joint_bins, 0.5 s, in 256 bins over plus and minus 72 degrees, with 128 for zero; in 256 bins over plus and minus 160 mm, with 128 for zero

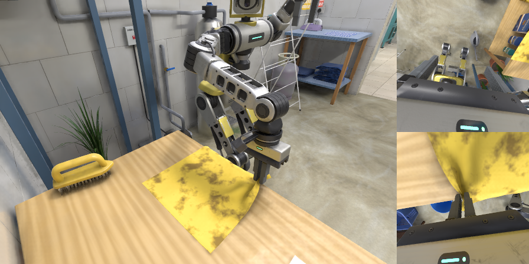R joints 95 57 -111 56 -81 75 88, 521 -506 32, 5 -6 -100, -100 -1 -5, 8. L joints 143 2 -101 74 -37 98 -109, 338 -50 372, 0 0 -100, 0 -100 0, 110. Torso joints 315. Camera 731 -903 459, -64 54 -54, 66 75 -3

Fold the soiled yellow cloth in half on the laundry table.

144 174 132 190 103 108 150 16 128 128 128 128 128 128 128 255 128
